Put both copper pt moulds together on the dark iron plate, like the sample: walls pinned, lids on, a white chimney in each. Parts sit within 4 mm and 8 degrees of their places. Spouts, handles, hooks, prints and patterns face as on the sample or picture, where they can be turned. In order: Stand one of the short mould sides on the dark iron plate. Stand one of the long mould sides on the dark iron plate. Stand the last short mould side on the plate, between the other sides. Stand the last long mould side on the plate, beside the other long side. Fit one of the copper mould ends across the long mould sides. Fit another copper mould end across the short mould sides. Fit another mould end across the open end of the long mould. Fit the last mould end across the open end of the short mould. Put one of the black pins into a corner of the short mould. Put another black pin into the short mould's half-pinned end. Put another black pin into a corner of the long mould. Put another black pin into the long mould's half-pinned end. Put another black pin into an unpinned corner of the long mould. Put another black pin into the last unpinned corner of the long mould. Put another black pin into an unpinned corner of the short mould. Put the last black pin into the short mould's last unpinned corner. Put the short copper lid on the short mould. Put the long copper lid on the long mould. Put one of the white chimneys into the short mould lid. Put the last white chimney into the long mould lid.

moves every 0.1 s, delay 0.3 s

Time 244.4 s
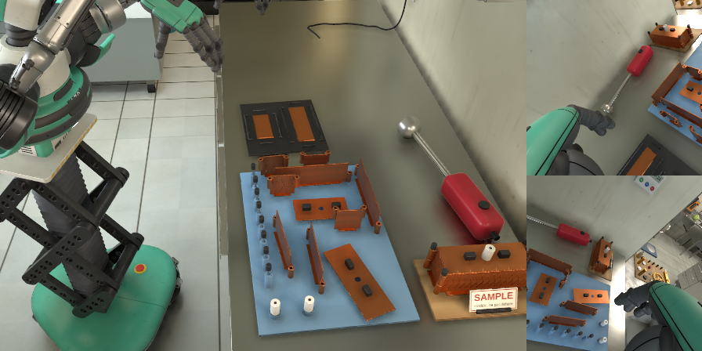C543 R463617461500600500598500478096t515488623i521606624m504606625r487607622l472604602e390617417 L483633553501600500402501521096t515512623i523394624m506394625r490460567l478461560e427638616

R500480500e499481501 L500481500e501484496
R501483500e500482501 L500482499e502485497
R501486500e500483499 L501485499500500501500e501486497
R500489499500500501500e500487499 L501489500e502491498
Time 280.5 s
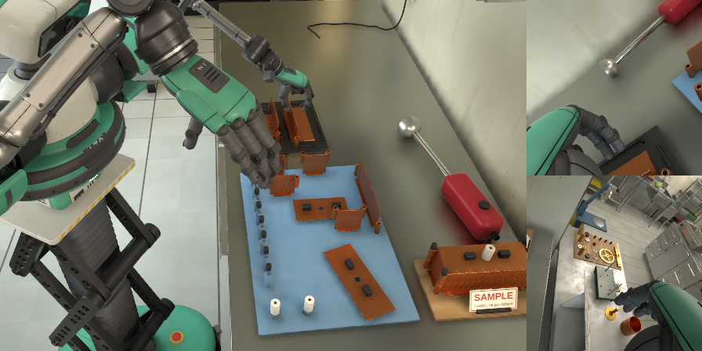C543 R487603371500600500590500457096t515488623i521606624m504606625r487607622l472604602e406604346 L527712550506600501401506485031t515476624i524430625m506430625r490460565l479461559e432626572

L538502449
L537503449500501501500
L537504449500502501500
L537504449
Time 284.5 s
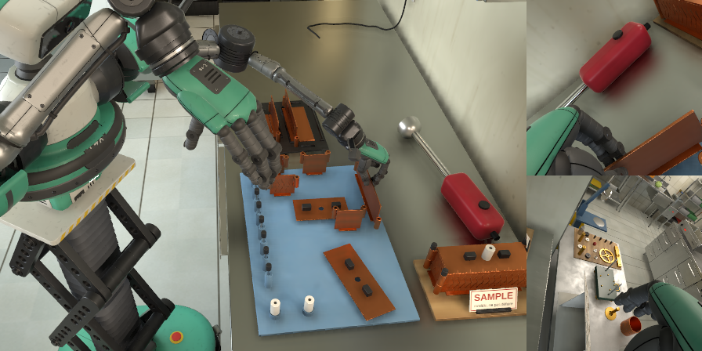C543 R488603371500600501590500457096t515488623i521606624m504606625r487607622l472604602e406604346 L570722490501600499401500490000t515461624i524448625m506448625r491460558l479460553e479656541

L486468540501499500500r499499499l500499499
L483477550501499499500
L480488557
L479496560500500499500r500499499l500500499
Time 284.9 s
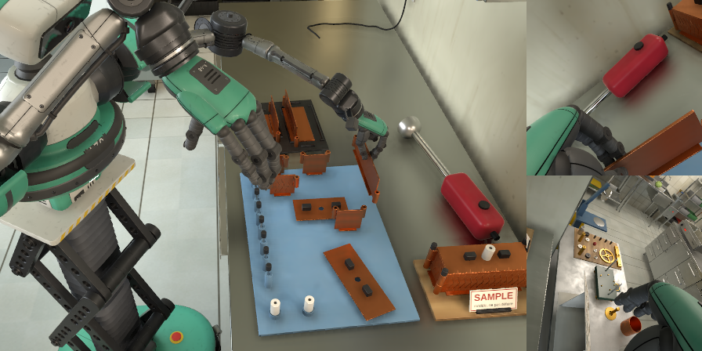C543 R488603371500600501590501457096t515488623i521606624m504606625r487607622l472604602e406604346 L566705502501600499401501489000t515461624i524448625m506448625r490459557l478459552e472649551

L478503561500499499500
L478508561500499499500
L479512560
L479514560500499499500
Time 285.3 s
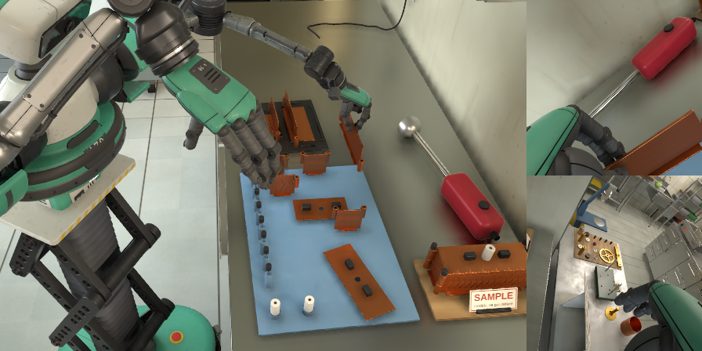C543 R487603371500600501590500457096t515488623i521606624m504606625r487607622l472604602e406604346 L558703526503600500401503488000t515461624i524448625m506448625r490458556l478458551e457641564

L479516560e474489510
L479518559
L480518557500500499500
L481518555501499499500
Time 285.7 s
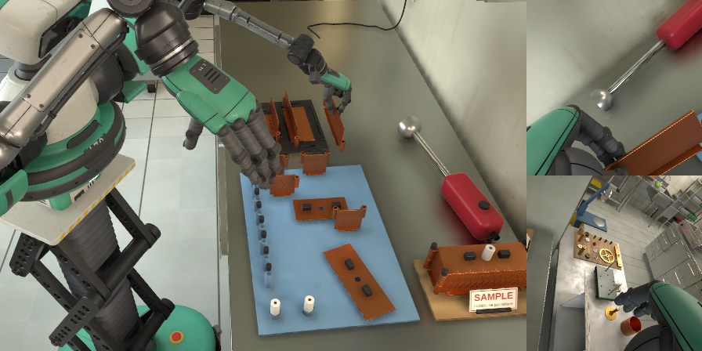C543 R488603371500600501590500457096t515488623i521606624m504606625r487607622l472604602e406604346 L549710552504600500401504487000t515461624i524448625m506448625r490458556l478458551e445634569

L484518545501499499500
L488518533
L493516519
L498513507
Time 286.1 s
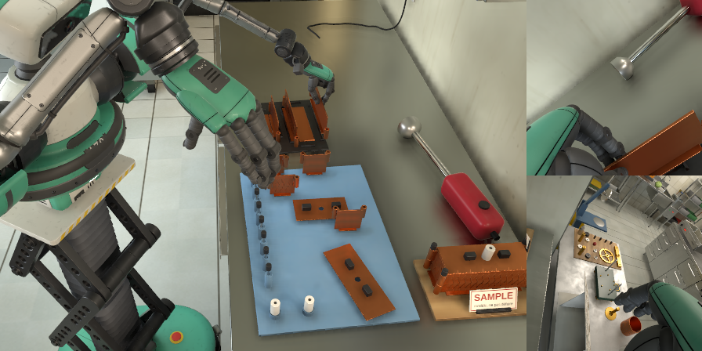C543 R487603371500600500590500457096t515488623i521606624m504606625r487607622l472604602e406604346 L542718574506600500401506486000t515461624i524448626m506448625r490458556l478458551e440632571

L500507501
hold
hold
L499498499500500499500
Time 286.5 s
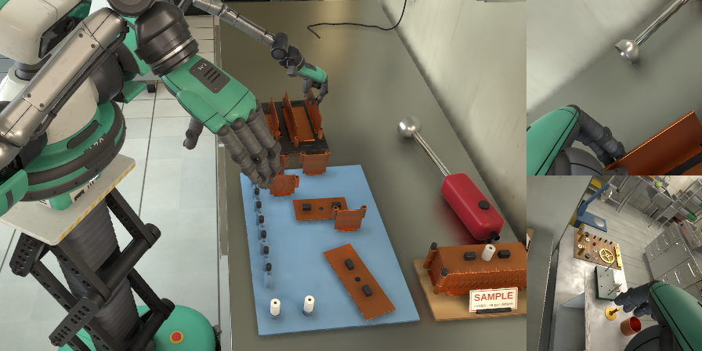C543 R488603371500600500590500457096t515488623i521606624m504606625r487607622l472604602e406604346 L540724579506600500401506486000t515461624i524448625m506448625r490458556l478458551e441633571

hold
hold
hold
hold
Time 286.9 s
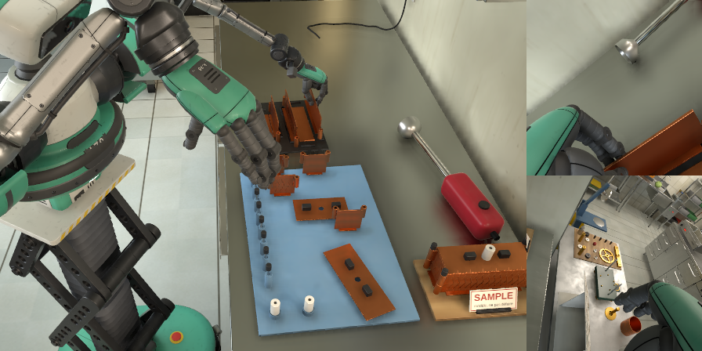C543 R487603371500600500590500457096t515488623i521606624m504606625r487607622l472604602e406604346 L540724579507600500401507486000t515461624i524448625m506448625r490458556l478458551e441633571

hold
L500498499
hold
hold
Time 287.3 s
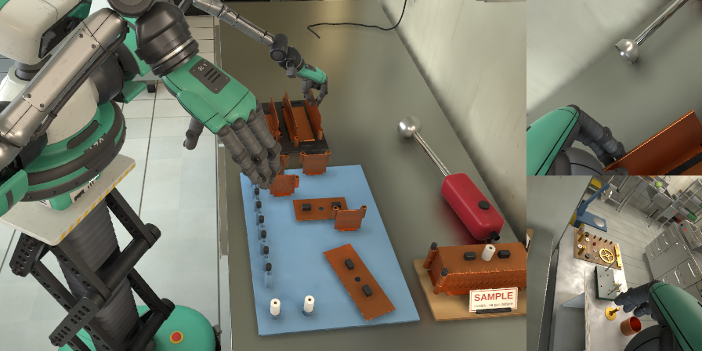C543 R488603371500600500590500457096t515488623i521606624m504606625r487607622l472604602e406604346 L540724579507600500401507486000t515461624i524448625m506448625r490458556l478458551e441633571

hold
L500502500
L500505500499500500500
L500507500
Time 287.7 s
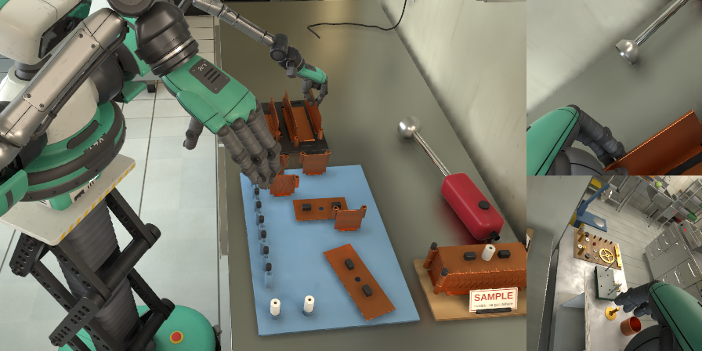C543 R488603371500600500590500457096t515488623i521606624m504606625r487607622l472604602e406604346 L540724579507600500401507486000t515461624i524448625m506448625r490458556l478458551e441633571

L500508500
L499508500
L499507500
L500505500
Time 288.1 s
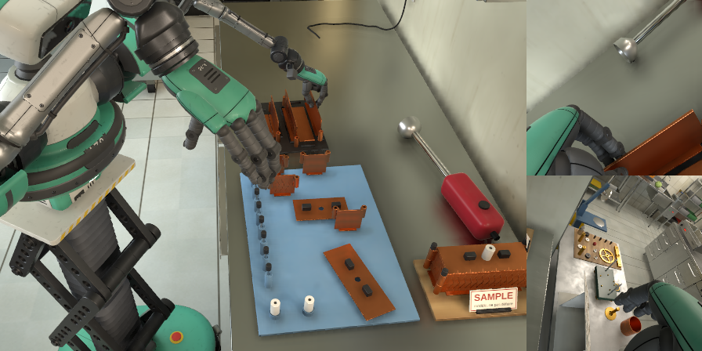C543 R488603371500600500590500457096t515488623i521606624m504606625r487607622l472604602e406604346 L540727579507600499401506486000t515461624i524448625m506448625r490458556l478458551e442634570

L500504499
hold
L499500500
hold
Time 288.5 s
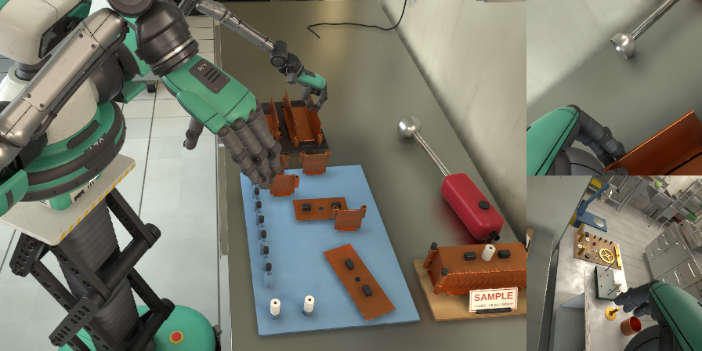C543 R488603371500600500590500457096t515488623i521606624m504606625r487607622l472604602e406604346 L540730579507600499401506486000t515461624i524448625m506448625r490458556l478458551e444635570

hold
L500500500t501488496i499506498m500505498r500499500
L500501499t500496499i500502499m500502499r500499500
L500500499t500501500i500499500m500499500r500501500
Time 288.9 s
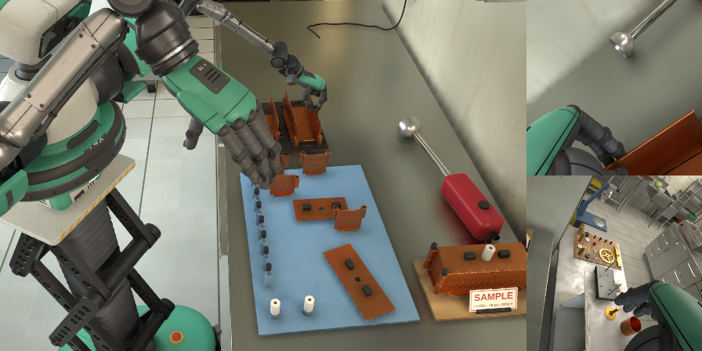C543 R488603371500600500590500457096t515488623i521606624m504606625r487607622l472604602e406604346 L540730579507600499401506486000t515461624i524448625m506448625r490458556l478458551e444635570

L500498500t500501500r500501500
L500492500t500502500i499498500m500498500
L500484500t500502500i500498500m500498500
L500474499t500506500i500493500m500493500r500500501l500501501
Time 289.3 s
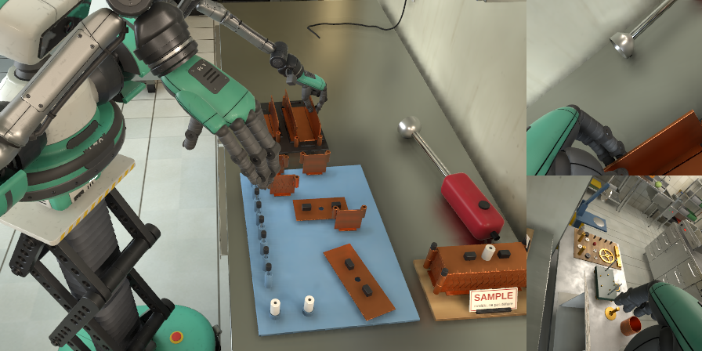C543 R487603371500600501590500457096t515488623i521606624m504606625r487607622l472604602e406604346 L540730579507600499401506486002t515463624i524446626m506446625r490458556l478458551e444635570

L500468496500498500500t500511500i500487500m500488500r500501502
L501471484500494501500t500512500i500486500m500487500r500501506l500501504
L503478471500490501500t500507500r500501504e492497502
L506485454500484501500t500503500l501501506e500507501
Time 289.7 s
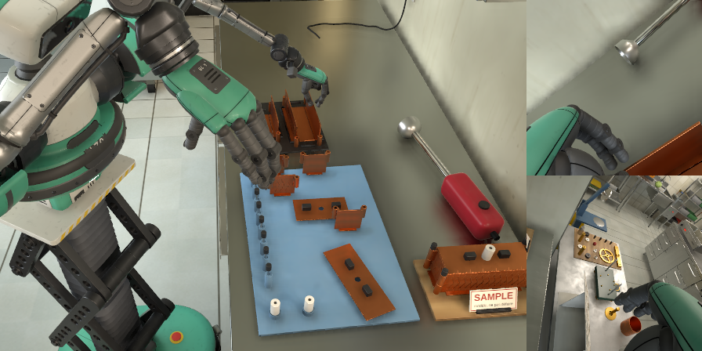C543 R487603371500600500590500457096t515488623i521606624m504606625r487607622l472604602e406604346 L540720578507600499401507485014t515469624i524440626m506440625r490458557l478459551e440632571

L509488442500478501500m500498500r500500502
L510493435500475501500l501501504
L511495434500474500500r500500502
L510499432500474501500r500500502
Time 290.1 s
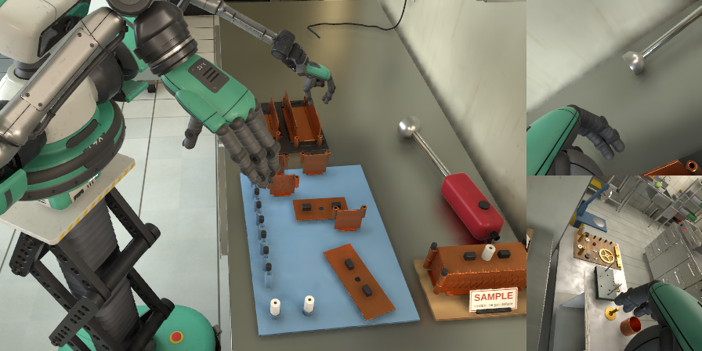C543 R487603371500600500590500457096t515488623i521606624m504606625r487607622l472604602e406604346 L542713561505600501407505464031t515476624i524430626m506431625r490459561l478460557e440633571

L509501432499475501500r500500502
L509503432499475501500r500500502
L509504433499474501500r500500502
L509504433499474502500e552522448
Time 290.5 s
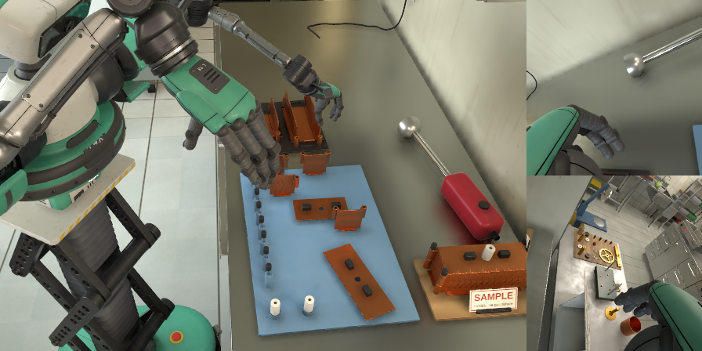C543 R487603371500600500590500457096t515488623i521606624m504606625r487607622l472604602e406604346 L546712533504600502426504433031t515476624i524430626m506430625r490459564l479461559e457642564

L509504433499475502500
L509504433500475501500
L508506433500475501500
L508506434499475500500
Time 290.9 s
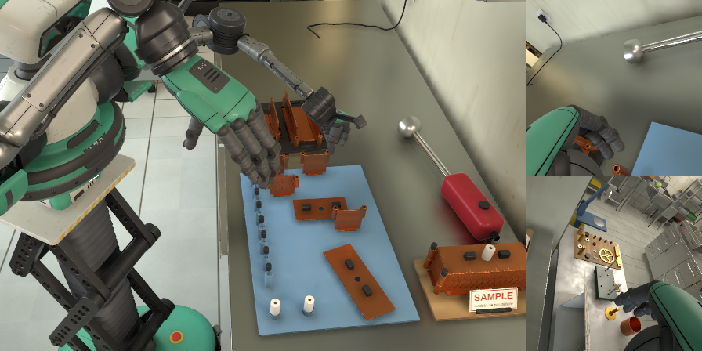C543 R488603371500600500590500457096t515488623i521606624m504606625r487607622l472604602e406604346 L550713505502600501456502410031t515476624i524430626m506430625r490459566l479461559e478651543

L507505437499477500500
L506506446499480500500e510503427
L505508458499485500500
L503509475499491500500
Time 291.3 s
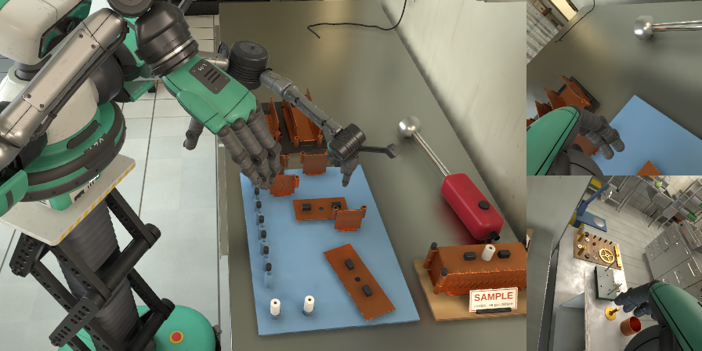C543 R488603371500600500590500457096t515488623i521606624m504606625r487607622l472604602e406604346 L553716478501600500491500400031t515476624i524430626m506430625r490459566l479461559e490658511

L501509489500496500500
L500506498500498499500
hold
hold
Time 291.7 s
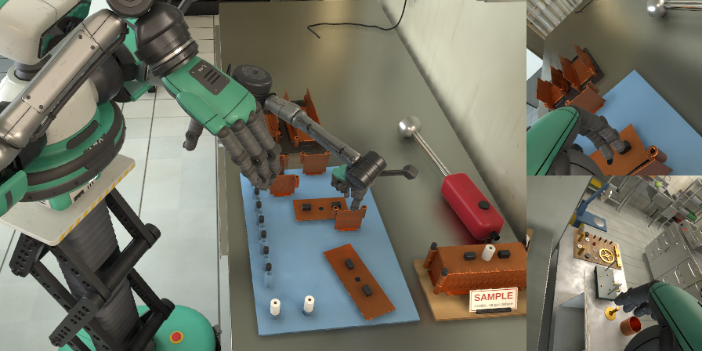C543 R487603371500600501590500457096t515488623i521606624m504606625r487607622l472604602e406604346 L554719465500600500506500400031t515476624i524430626m506430625r490459566l479461559e490658492

hold
L501503499t500497500i500504500m500503500
L501507499500501500500t500495500i500506500m500505500
L500512500i500506500
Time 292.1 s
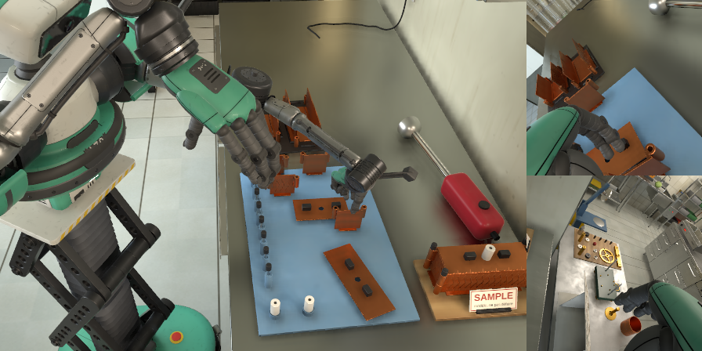C543 R487603371500600500590500457096t515488623i521606624m504606625r487607622l472604602e406604346 L554720466501600500507500400031t515476624i524430626m506430625r490459566l479461559e490659492

L500514501t500496500i500506500m500505500
L500515500499500500500t500496500i500506500m500505500
L500514500t500496500i500506500m500505500
L500510500t500496500i500506500m500505500
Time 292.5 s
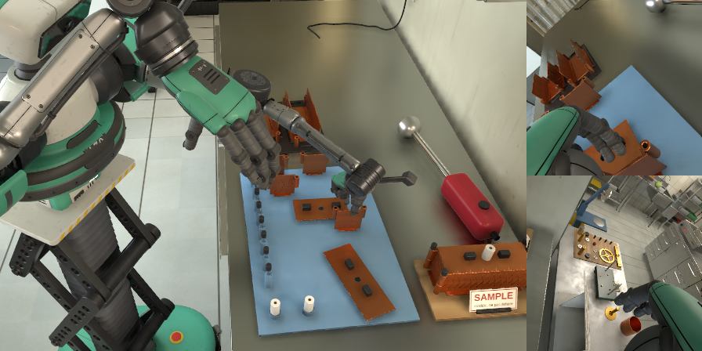C543 R487603371500600501590500457096t515488623i521606624m504606625r487607622l472604602e406604346 L554724465500600500506500400020t515471624i524437626m506435625r490459566l479461559e489660490

L500506500t500496500i500507500m500505500
L500503500t500496500i500507500m500505500
Lt500496500i500506499m500505500
Lt500495500m500505500
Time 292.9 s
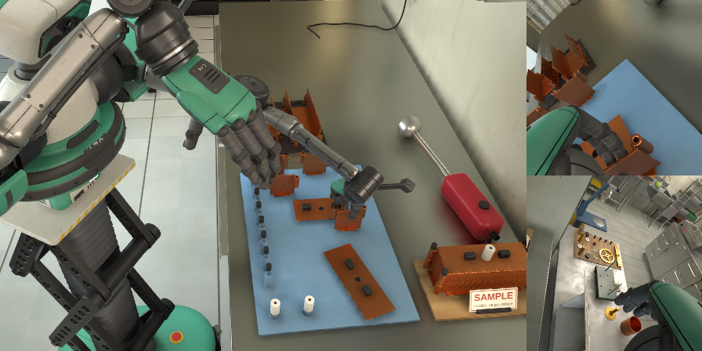C543 R487603371500600501590500457096t515488623i521606624m504606625r487607622l472604602e406604346 L554729465500600499506499400009t515466624i524444626m506442625r490459566l479461559e488662488

Lt500495500m500505500
Lt500497499i499503499m500501499
Lt501492497i498505499m500502498r500500498l500500498
Lt501488495i498508497m500504496r500500497
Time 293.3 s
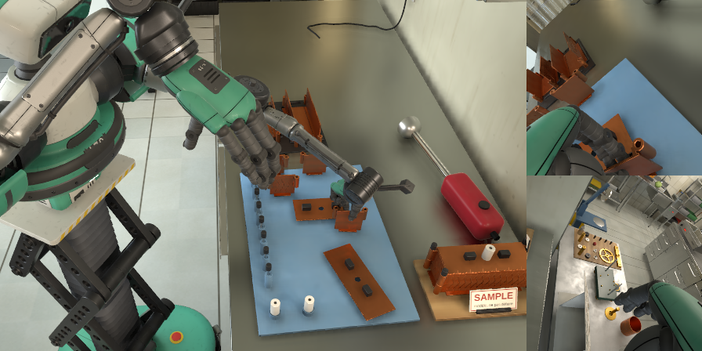C543 R487603371500600500590500457096t515488623i521606624m504606625r487607622l472604602e406604346 L554729465500600499506499400001t515463625i524449626m506447626r490459566l479461559e488662488

Ll501500497
Lt502488496m499506497r500500497
Lm499506498r500500497l501499497
L500497500
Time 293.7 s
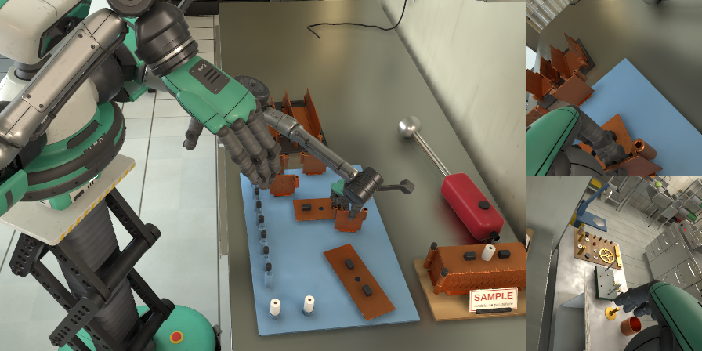C543 R487603371500600501590500457096t515488623i521606624m504606625r487607622l472604602e406604346 L554730465500600499506499400000t515462624i524450625m507447624r490459563l479461557e488662488

L500494500r500500497l500500498
L500490500l500500498
L499485503t502487496r500499497l500500498
L497480513
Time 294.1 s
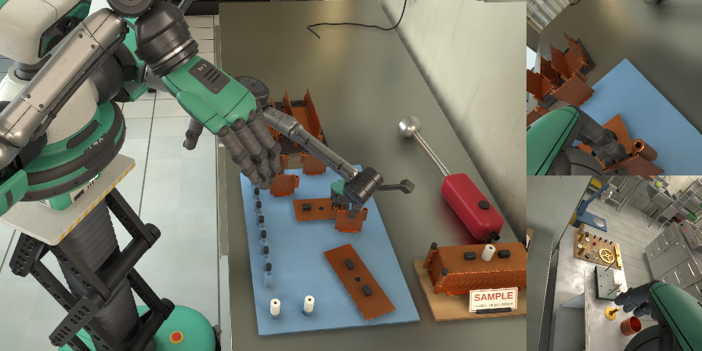C543 R487603371500600501590500457096t515488623i521606624m504606625r487607622l472604602e406604346 L554729465500600499506499400000t515462624i525451625m506447625r491460560l479460554e488662489

L495477525
L491477541501499500500r499499498l500499499e502491553
L489478554
L487480561501499501500
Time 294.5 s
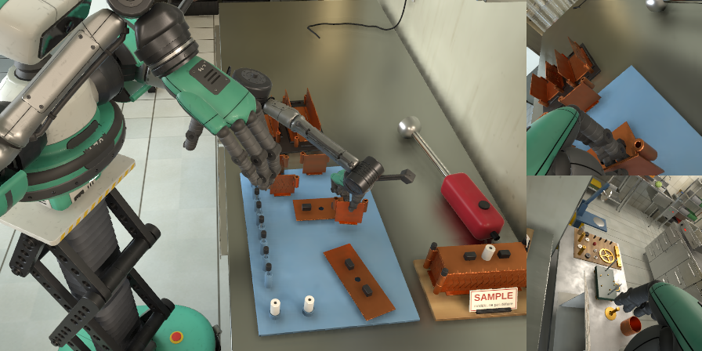C543 R488603371500600501590501457096t515488623i521606624m504606625r487607622l472604602e406604346 L553721470501600499506499400000t515462624i525450625m506447625r491459558l479460552e490660499

L486483562501499501500
L487485562501499501500r500499499l500499499
L487487563502499501500
L487487563
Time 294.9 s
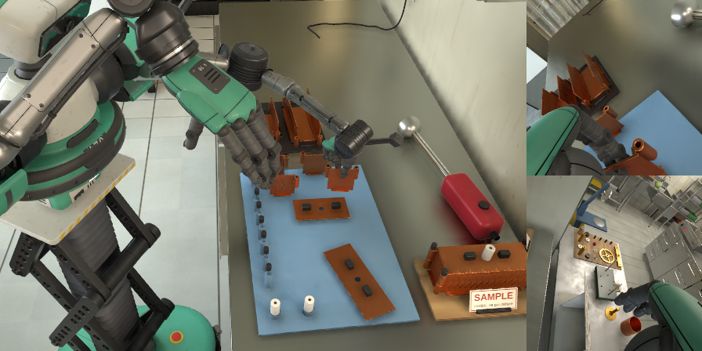C543 R488603371500600500590500457096t515488623i521606624m504606625r487607622l472604602e406604346 L549713494501600500508500400000t515462624i525450625m506447625r490458556l478459551e487656524

L487489562501499501500
L487489562501498500500
L487490563
L487490563502499501500
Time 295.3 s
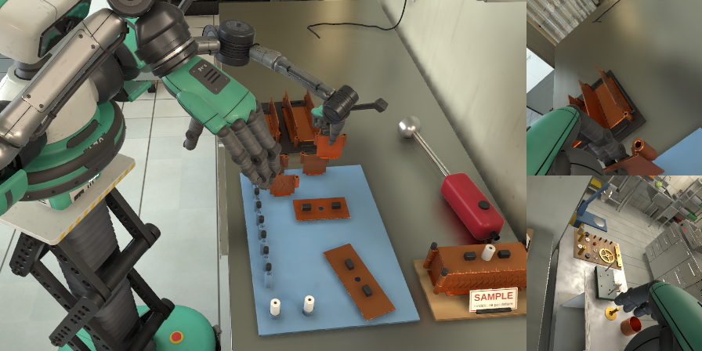C543 R488603371500600501590500457096t515488623i521606624m504606625r487607622l472604602e406604346 L543708521500600502509502400000t515462624i525450625m506447625r490457556l478458550e477652544

L487490563502499501500
L487490563
L487491563501499500500
L487492563501498500500
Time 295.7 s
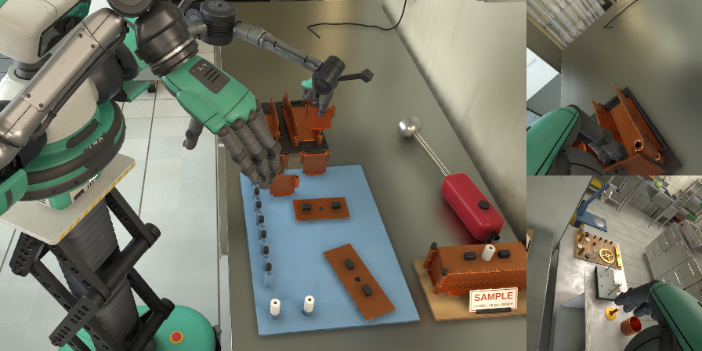C543 R487603371500600501590500457096t515488623i521606624m504606625r487607622l472604602e406604346 L538704548500600504510504401000t515462624i525450625m506447625r490457556l478458550e465645558

L487493563
L487495563502499500500
L487498563e481493510
L488503560502499500500t503487496
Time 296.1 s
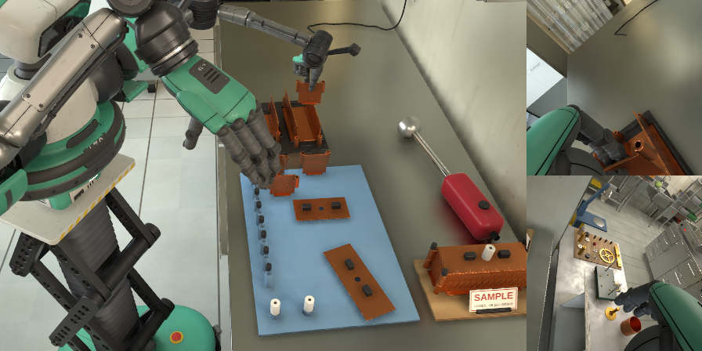C543 R487603371500600501590500457096t515488623i521606624m504606625r487607622l472604602e406604346 L533701574500600505512505401000t515462624i525450625m506447625r490457556l478458550e454639566

L489508554
L491515541
L494521527
L497527512
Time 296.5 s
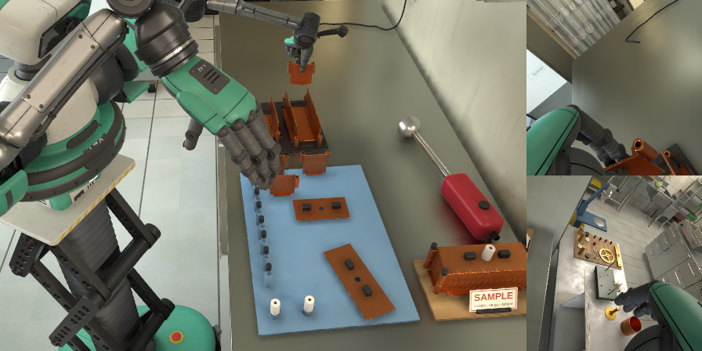C543 R487603371500600501590500457096t515488623i521606624m504606625r487607622l472604602e406604346 L528702600499600507513507401000t515462624i525450625m506447625r490457555l478458550e448636568

L499530504
L500526500
L501517499
L499508499
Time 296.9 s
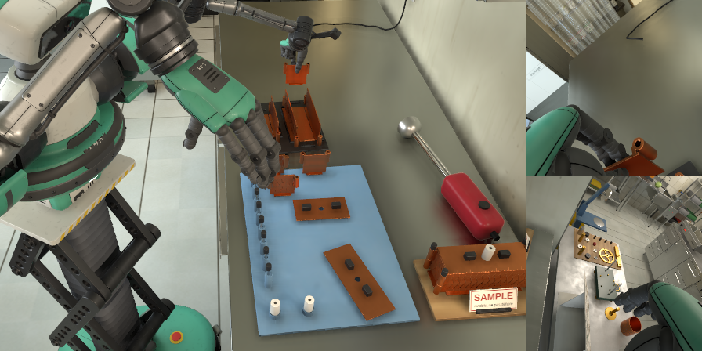C543 R487603371500600500590500457096t515488623i521606624m504606625r487607622l472604602e406604346 L526713607499600507513507401000t515462624i525450625m506447625r490457555l478458550e450638568

hold
hold
hold
L500501498499500500500
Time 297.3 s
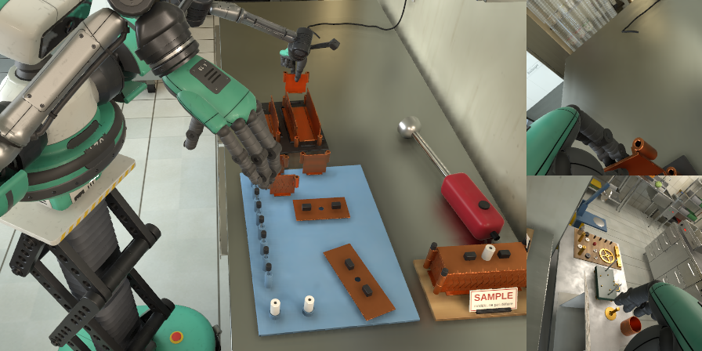C543 R488603371500600500590500457096t515488623i521606624m504606625r487607622l472604602e406604346 L526718607499600507513507401000t515462624i525450625m506447625r490457555l478458550e451639567

L500503496498501500500
L500504494498501500500
L501503493
L503501495499499500500
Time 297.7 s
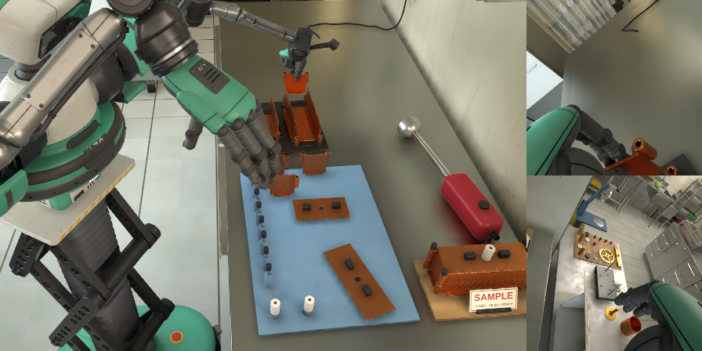C543 R487603371500600500590500457096t515488623i521606624m504606625r487607622l472604602e406604346 L526719606500600506513506401000t515462624i525450625m506447625r490457555l478458550e451639567

L504500497499497500500
L503500498499492500500
L501500498498487501500
L499501500496489500500
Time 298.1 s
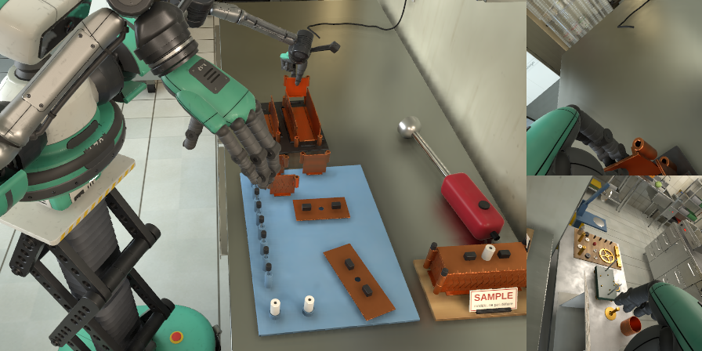C543 R487603371500600500590500457096t515488623i521606624m504606625r487607622l472604602e406604346 L527720604499600504514504401000t515462624i525450625m506447625r490457555l478458550e452640566

L497502503495495500500
L497505504496498500500
L499509501499499500500
L500513498503500500500
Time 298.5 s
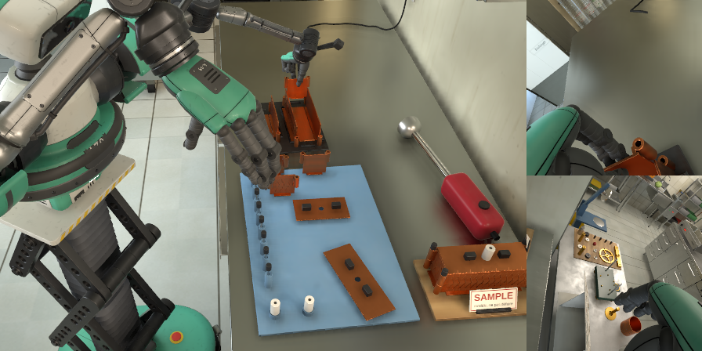C543 R488603371500600500590500457096t515488623i521606624m504606625r487607622l472604602e406604346 L527721604499600499527499404000t515462624i525450625m506447625r490457555l478458550e456642565

L501514496506501500500
L501513496506500501500
L500511498505500501500
L500508499
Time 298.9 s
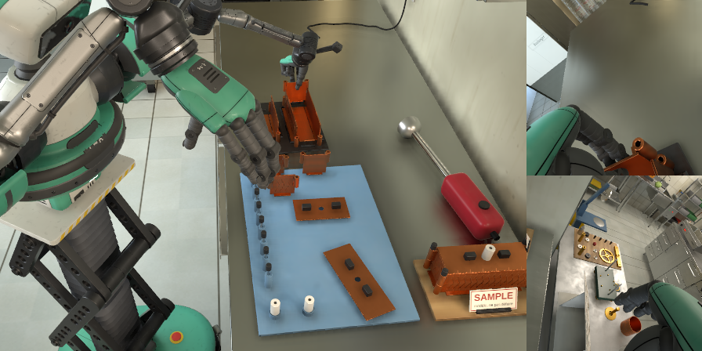C543 R487603371500600500590500457096t515488623i521606624m504606625r487607622l472604602e406604346 L527726604499600501528502404000t515462624i525450625m506447625r490457555l478458550e457644563

L499504500
L499501500
hold
hold
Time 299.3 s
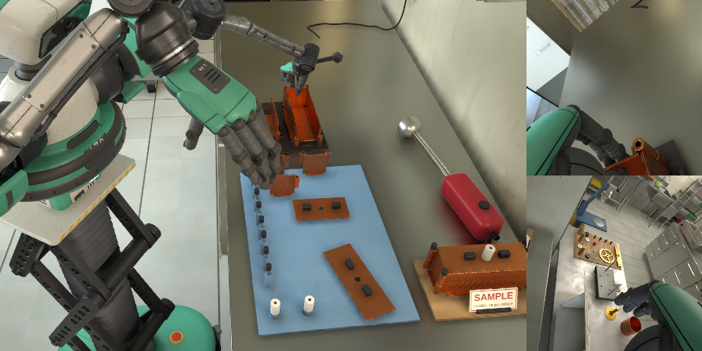C543 R488603371500600500590500457096t515488623i521606624m504606625r487607622l472604602e406604346 L527729603498600506528506404000t515462624i525450625m506447625r490457555l478458550e459646562

L500501499t502493498i498504499m500503499
Lt500501500i500501500m500501500
Li500499500m500499500
L500496499t500502500i500498500m500498500
L500486499t500502500i501494501m500498500
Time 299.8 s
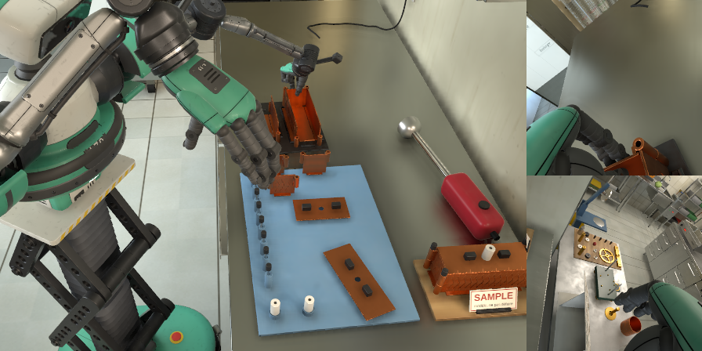C543 R487603371500600500590500457096t515488623i521606624m504606625r487607622l472604602e406604346 L527730603498600506528506404000t515462624i525449626m507446626r490457555l478458550e459646562

L500474500t500502500i501495500m500497500
L500462500t500507500i500491498m500492500r500501504l500501503
L500454499t500512500i500485498m500487500
L500451500i500483500m500488500r500502507l501502506
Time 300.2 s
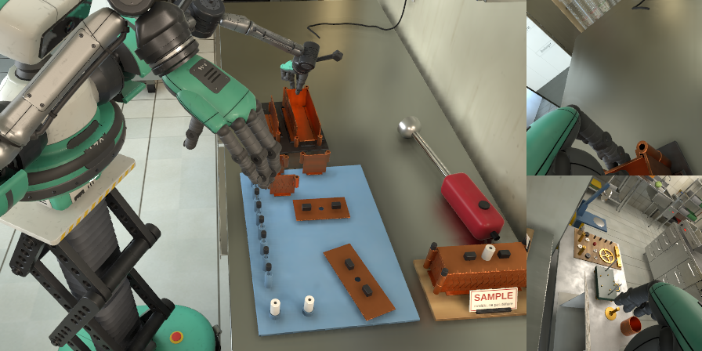C543 R488603371500600500590500457096t515488623i521606624m504606625r487607622l472604602e406604346 L527724603498600506528506404004t515465625i524448626m507444626r490457555l478458550e457644564

L500453500t500506500i500487501r500501504l500501503
L500459501r500500502
L500468501r500500502l500500502
L500481500
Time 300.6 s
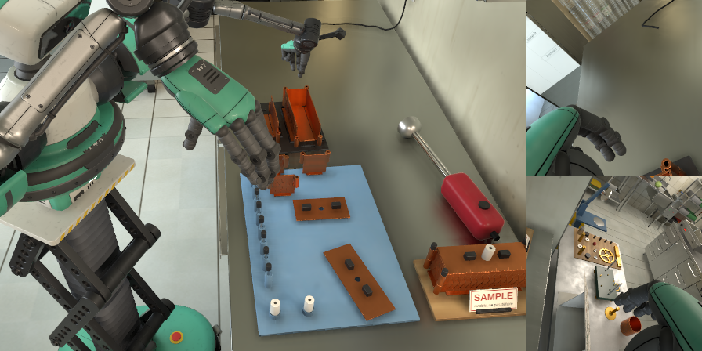C543 R487603371500600501590500457096t515488623i521606624m504606625r487607622l472604602e406604346 L527705603498600506528506404030t515476625i524431626m507431626r490459562l478460556e452638566

Lr500500502
Lr500500502l501500502
hold
hold
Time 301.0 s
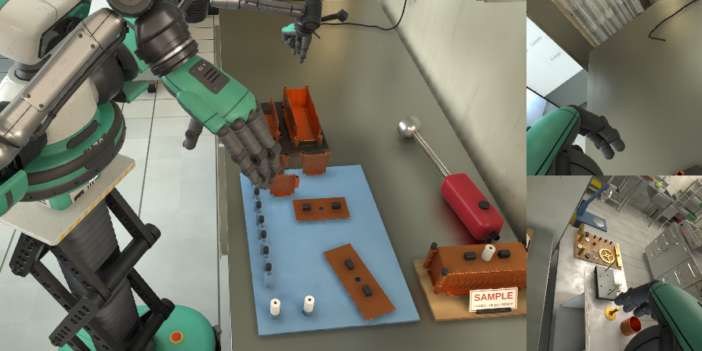C543 R487603371500600500590500457096t515488623i521606624m504606625r487607622l472604602e406604346 L527696603498600506528506404032t515477625i524430626m507430626r490459564l478460558e450637567

Lr500501501l500501501
hold
L500501500
hold
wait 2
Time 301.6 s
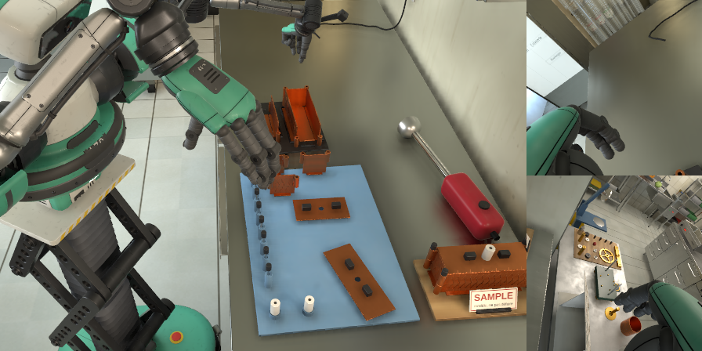C543 R487603371500600501590500457096t515488623i521606624m504606625r487607622l472604602e406604346 L527696603498600506528506404032t515477625i524430626m507430626r490460566l478461560e451637567

B499502501
B497507506
B494514512
L499501503500500500500 B491521519
B489528525
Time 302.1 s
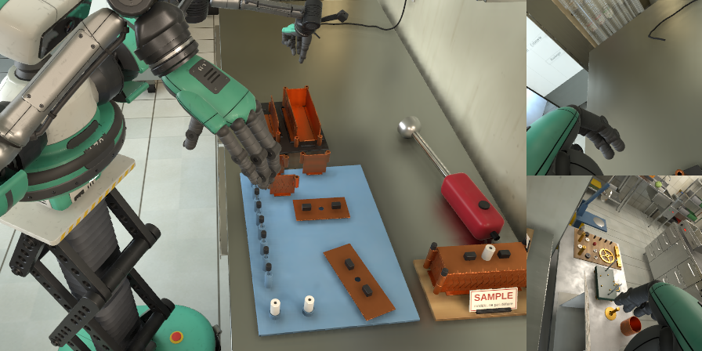C543 R488603371500600501590500457096t515488623i521606624m504606625r487607622l472604602e407604347 L527696604498600506528506404032t515477625i524430626m507430626r490460566l478461560e450637569

B486533530
B484537532
B483539534
L499499500 B483539535
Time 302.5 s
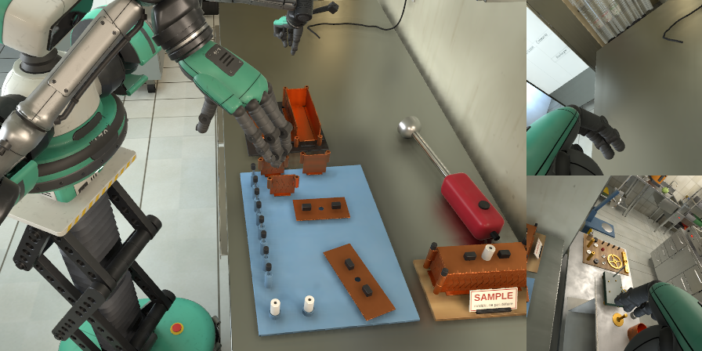C543 R493603388500600501593500463096t515488623i521606624m504606625r487607622l472604602e414604360 L517696622497600506534507406032t515477625i524430626m507430626r490460566l478461560e442637584

B483538535
B484536533
B486533530
L500499499 B488528525
